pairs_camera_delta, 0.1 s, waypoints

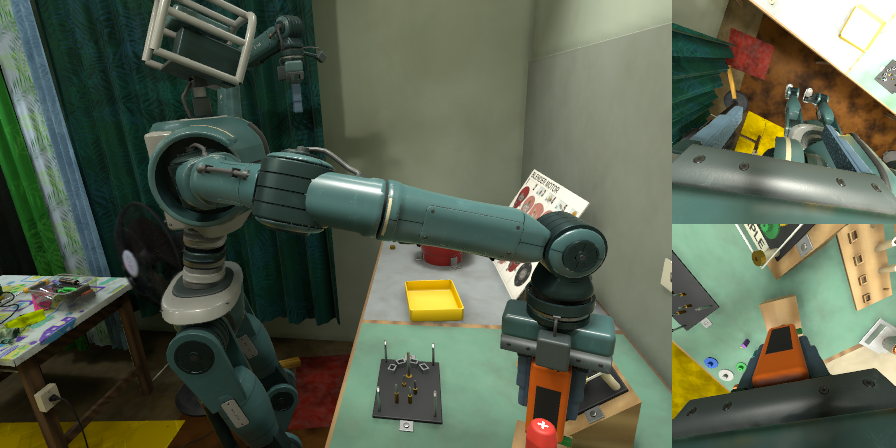R 264 220 492, 8 95 31, 86 9 -50, 42. L -111 -335 1136, 8 95 30, 13 29 -95, 110. Base. Camera 541, -8 -95 -30

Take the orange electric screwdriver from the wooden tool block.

R: position x=+0 y=+0 z=+0 grip=-10 | base forward=+0 left=+0 turn_left=+0.0
